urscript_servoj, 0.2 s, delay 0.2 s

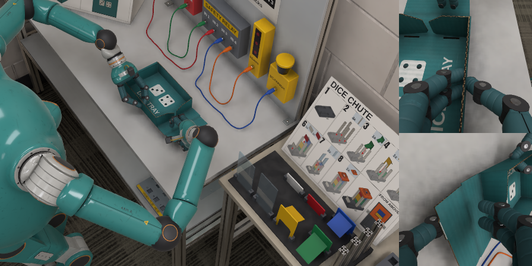R joints 50 51 -25 99 92 -73 -41, 500 -126 43, 5 70 -71, 19 69 70, 31, tips 0 -25 146, 12 24 147, -12 24 147. L joints 72 62 -63 110 97 -42 54, 462 39 45, 7 -71 -70, -100 -5 -6, 0, tips 0 6 145, 12 -7 146, -12 -6 146. Torso joints 442. Base. Camera -88 -1018 1527, 35 46 -81, 82 -58 3
servoj([0.8768, 0.8903, -0.4358, 1.7194, 1.6125, -1.2814, -0.7172]) # right
rq_move(191) # right
set_thumb([0.000, -0.025, 0.146]) # right
set_index([0.012, 0.024, 0.147]) # right
set_middle([-0.012, 0.024, 0.147]) # right
servoj([1.2547, 1.0822, -1.1035, 1.9254, 1.6900, -0.7340, 0.9389]) # left
rq_move(255) # left
set_thumb([0.000, 0.006, 0.145]) # left
set_index([0.012, -0.007, 0.146]) # left
set_middle([-0.012, -0.006, 0.146]) # left
set_torso([0.442])
set_base([0.000, 0.000, 0.0000])

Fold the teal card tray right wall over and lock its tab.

servoj([1.0373, 0.8417, -0.4615, 1.6509, 1.6524, -1.3805, -0.7790]) # right
set_middle([-0.012, 0.023, 0.147]) # right
servoj([1.2215, 1.0591, -1.1166, 1.8954, 1.6717, -0.7140, 0.9065]) # left
set_thumb([0.000, -0.017, 0.130]) # left
set_index([0.012, 0.013, 0.135]) # left
set_middle([-0.012, 0.012, 0.136]) # left
